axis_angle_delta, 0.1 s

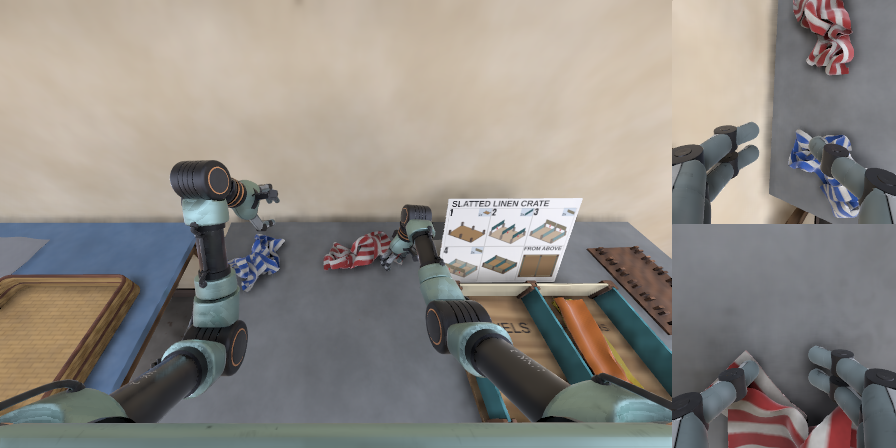R 578 -212 20, -6 10 -99, -49 87 12, 44, tips 0 -31 145, 12 30 146, -12 30 147. L 571 178 298, 51 -24 -82, -85 0 -53, 44, tips 0 31 146, 12 -30 147, -12 -30 147. Base. Head 0 48. Camera 131 0 733, 67 0 -74, 0 -100 0

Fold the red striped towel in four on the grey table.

right position: -0.3 0.2 -0.1; rotation: 0.13 0.15 -0.98 3.9; gripper: 4.4; thumb: 0.0 0.0 0.0; index: 0.0 0.0 0.0; middle: 0.0 0.0 0.0
left position: 0.0 0.0 0.0; thumb: 0.0 0.0 0.0; index: 0.0 0.0 0.0; middle: 0.0 0.0 0.0
